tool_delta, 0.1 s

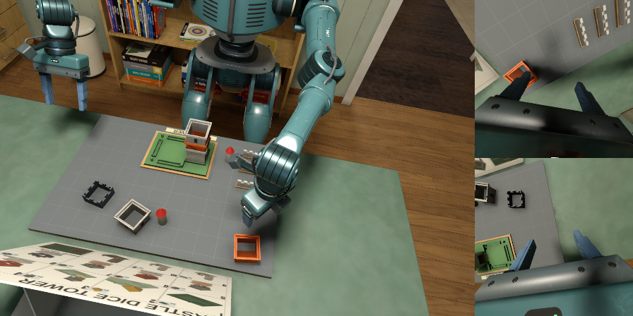R -371 551 593, -5 93 -38, -99 1 16, 74. L 125 606 353, 7 98 17, 74 -16 65, 88. Base. Camera 1520, 8 77 63, 99 -10 0

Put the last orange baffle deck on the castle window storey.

R500500500 L492478506506482524500 B500500500
